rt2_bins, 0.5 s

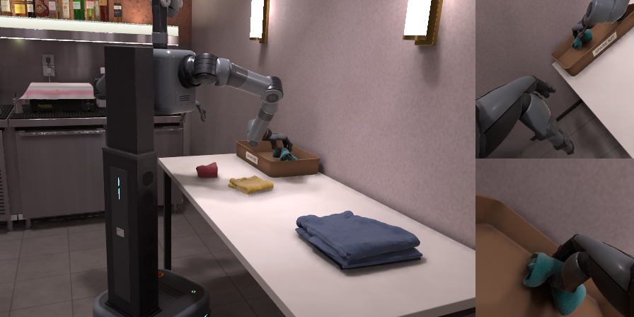R 675 -238 858, 36 -21 -91, 79 -46 42, 16, tips 11 31 123, 25 61 125, 6 66 125, -14 63 122. L 493 223 988, 0 1 -100, -82 57 0, 96, tips 17 13 122, 29 -106 123, 6 -107 125, -18 -107 121. Base. Camera -1183 -1324 1367, 78 58 -25, 60 -80 4

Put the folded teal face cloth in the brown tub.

0 109 140 119 131 134 129 250 128 128 128 128 128 128 128 128 128 128 128 128 128 128 128 128 128 128 0 128 128 128 128 128 128 128 128 128 128 128 128 128 128 128
